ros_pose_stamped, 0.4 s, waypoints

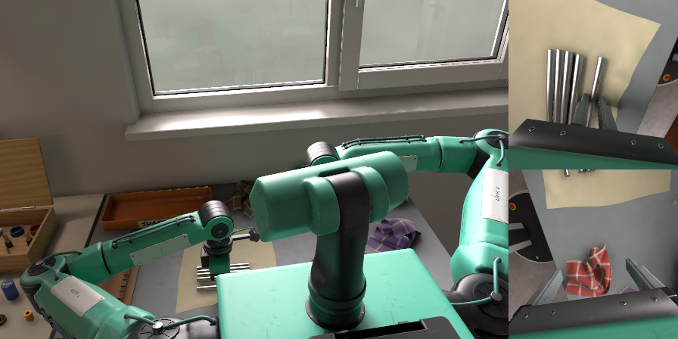R 457 -99 134, -1 0 -100, 100 -7 -1, 110. L 447 152 17, 0 0 -100, -100 8 0, 16. Base. Camera -327 146 829, 85 -10 -52, -14 -99 -4
right_pose: {position: {x: 0.4574, y: -0.0993, z: 0.1338}, orientation: {x: -0.731, y: -0.683, z: 0.003, w: 0.003}}
right_gripper: {position: 0.1100}
left_pose: {position: {x: 0.4471, y: 0.1525, z: 0.0173}, orientation: {x: -0.678, y: 0.735, z: 0.000, w: 0.003}}
left_gripper: {position: 0.0162}
base: {forward: 0.0000, left: 0.0000, turn_left: 0.000}

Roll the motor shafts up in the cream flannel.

right_pose: {position: {x: 0.4573, y: -0.0993, z: 0.1339}, orientation: {x: -0.731, y: -0.683, z: 0.003, w: 0.002}}
left_pose: {position: {x: 0.4457, y: 0.1598, z: 0.0383}, orientation: {x: -0.678, y: 0.735, z: 0.000, w: 0.003}}
left_gripper: {position: 0.0212}
